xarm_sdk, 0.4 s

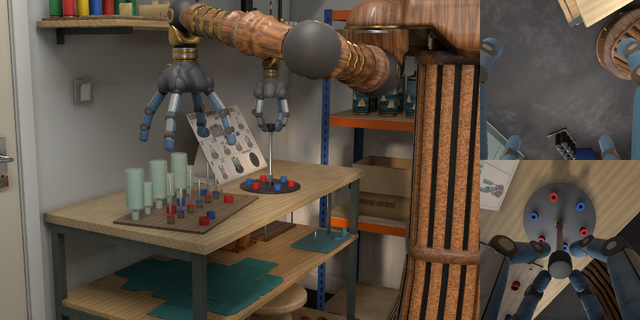R 497 -421 1051, -1 0 -100, -91 41 1, 45, tips 0 -32 179, 32 0 179, 0 32 179, -33 0 178. L 503 445 1135, 0 0 -100, 0 -100 0, 195, tips 0 110 179, 110 0 179, 0 -110 179, -110 0 179. Base. Camera -25 1847 1357, 27 -95 -18, -96 -27 0
right.set_servo_cartesian([497.2, -420.9, 1051.0, 179.7, -0.1, -114.5])
right.set_gripper_position(194)
right.move_thumb(0.0, -31.8, 178.7)
right.move_index(31.9, -0.2, 178.5)
right.move_middle(0.3, 32.5, 178.7)
right.move_ring(-32.6, 0.3, 178.3)
left.set_servo_cartesian([502.9, 445.4, 1135.5, -180.0, 0.1, 0.0])
left.set_gripper_position(850)
left.move_thumb(0.0, 109.7, 178.8)
left.move_index(109.8, 0.0, 178.8)
left.move_middle(0.0, -109.7, 178.9)
left.move_ring(-109.8, 0.0, 178.8)
base.move(0.0, 0.0, 0.0)

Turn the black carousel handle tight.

right.set_servo_cartesian([497.1, -420.5, 1050.6, 179.5, -0.1, -80.9])
right.set_gripper_position(197)
right.move_thumb(0.0, -31.9, 178.7)
right.move_index(32.9, -0.1, 178.5)
right.move_middle(0.4, 33.2, 178.7)
right.move_ring(-32.5, 0.3, 178.2)
left.set_servo_cartesian([502.7, 445.8, 1135.4, -180.0, 0.1, 0.0])
